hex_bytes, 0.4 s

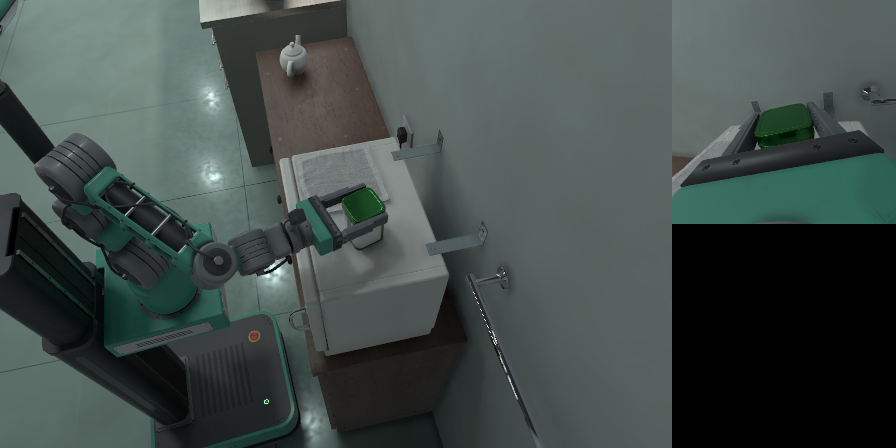R 33 780 590, 88 9 47, 47 -1 -88, 77. Camera 2020, -4 82 57, 100 5 0

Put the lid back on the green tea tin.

8978017F280880A80E0B0
